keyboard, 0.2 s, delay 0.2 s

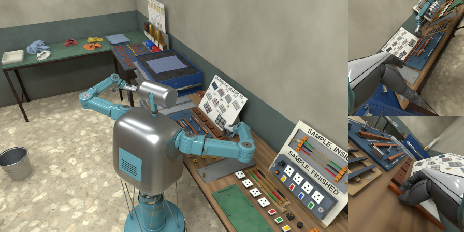R 325 1180 1414, -9 97 20, -39 -22 89, 6, tips 16 35 124, 25 56 126, 5 57 125. L -321 1018 1694, 26 97 -1, -97 26 4, 96, tips 15 12 123, 21 -106 124, 4 -106 125. Base. Camera 1198, -2 57 82, 100 4 0

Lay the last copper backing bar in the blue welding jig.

R> d1 s3 x6 thumb 0 -1 1
